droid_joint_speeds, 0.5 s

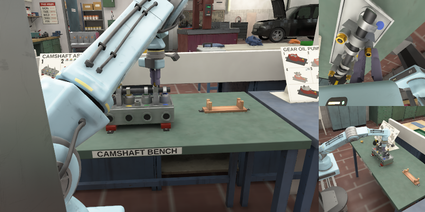R joints 41 53 48 68 -64 88 -154, 657 -198 180, 0 -1 -100, -72 -69 0, 13. Torso joints 503. Base. Camera -208 -170 395, 94 -4 -34, -5 -100 -2

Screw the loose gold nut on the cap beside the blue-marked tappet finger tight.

[-0.09, -0.08, -0.23, 0.04, 0.24, -0.13, 1.76, 0.92, 0.003, 0.000, 0.000, 0.000]
